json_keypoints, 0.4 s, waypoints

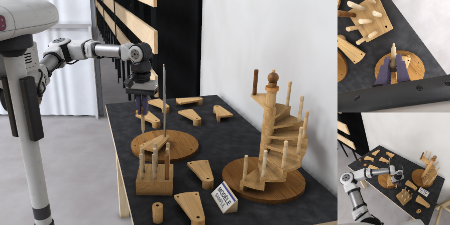R 577 -236 258, 0 0 -100, -20 98 0, 12. Base. Camera -509 -901 746, 83 42 -36, 45 -89 0
{"arm": {"points": [578.0, -235.7, 377.9, 580.7, -251.8, 258.0, 574.2, -220.7, 257.9]}, "base": [0.0, 0.0, 0.000]}

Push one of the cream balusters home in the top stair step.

{"arm": {"points": [675.2, -176.4, 353.6, 682.2, -183.6, 233.6, 668.3, -169.2, 233.6]}, "base": [0.0, 0.1, 0.000]}
